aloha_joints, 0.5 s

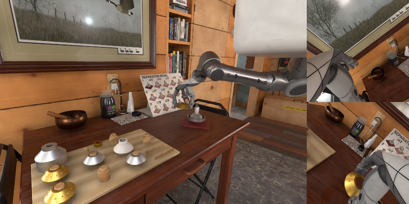R joints 8 47 -38 131 14 -77 49, 497 -242 146, -1 0 -100, 99 15 0, 63, tips 12 11 134, 26 90 135, 7 91 135, -11 46 60. L joints 81 57 -39 113 70 -105 64, 646 192 603, 0 0 -100, -100 0 0, 104, tips 9 10 133, 25 -112 135, 7 -113 135, -11 -113 131. Torso joints 817. Camera 25 315 351, 76 -60 -25, -62 -79 0
[1.418, 0.986, -0.681, 1.972, 1.228, -1.836, 1.126, 1.00, 0.009, 0.010, 0.133, 0.025, -0.112, 0.135, 0.007, -0.113, 0.135, -0.011, -0.113, 0.131, 0.146, 0.814, -0.663, 2.295, 0.251, -1.336, 0.860, 0.61, 0.012, 0.011, 0.134, 0.026, 0.090, 0.135, 0.007, 0.091, 0.135, -0.011, 0.046, 0.060, 0.817]

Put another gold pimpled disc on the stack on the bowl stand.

[1.419, 0.986, -0.682, 1.971, 1.228, -1.837, 1.125, 1.00, 0.009, 0.010, 0.133, 0.025, -0.112, 0.135, 0.007, -0.113, 0.135, -0.011, -0.113, 0.131, 0.044, 0.972, -0.438, 2.194, 0.406, -1.191, 0.848, 0.47, 0.011, 0.022, 0.133, 0.025, 0.084, 0.135, 0.007, 0.085, 0.134, -0.011, 0.046, 0.060, 0.817]
